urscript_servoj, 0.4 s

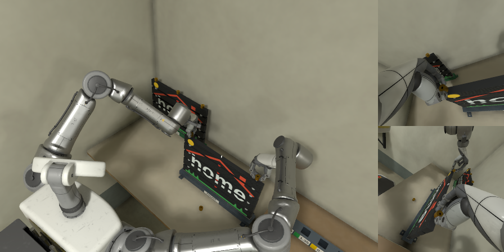R joints 93 80 -81 80 139 -79 -65, 640 -401 341, 0 1 -100, 13 99 1, 12, tips 16 36 135, 26 65 136, 7 64 135, -11 46 60. L joints 133 30 -124 100 91 -51 106, 691 -21 338, 0 0 -100, -98 -21 0, 13, tips 16 -35 134, 26 -65 135, 7 -63 135, -11 -47 60. Torso joints 702. Base. Camera -131 -519 1270, 62 39 -68, 56 -83 4
servoj([1.6206, 1.3932, -1.4187, 1.3897, 2.4249, -1.3725, -1.1287]) # right
rq_move(225) # right
set_thumb([0.016, 0.036, 0.135]) # right
set_index([0.026, 0.065, 0.136]) # right
set_middle([0.007, 0.064, 0.135]) # right
set_ring([-0.011, 0.046, 0.060]) # right
servoj([2.3178, 0.5177, -2.1565, 1.7527, 1.5935, -0.8828, 1.8438]) # left
rq_move(224) # left
set_thumb([0.016, -0.035, 0.134]) # left
set_index([0.026, -0.065, 0.135]) # left
set_middle([0.007, -0.063, 0.135]) # left
set_ring([-0.011, -0.047, 0.060]) # left
set_torso([0.702])
set_base([0.000, 0.000, 0.0000])

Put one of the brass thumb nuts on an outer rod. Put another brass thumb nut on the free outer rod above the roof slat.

servoj([1.6139, 1.3947, -1.4183, 1.3965, 2.4235, -1.3653, -1.1305]) # right
rq_move(255) # right
set_thumb([0.014, 0.053, 0.129]) # right
set_index([0.024, 0.053, 0.131]) # right
set_middle([0.007, 0.059, 0.133]) # right
set_ring([-0.011, 0.045, 0.061]) # right
rq_move(255) # left
set_thumb([0.013, -0.050, 0.129]) # left
set_index([0.024, -0.057, 0.132]) # left
set_middle([0.006, -0.057, 0.132]) # left
set_base([0.000, 0.000, 0.0002])
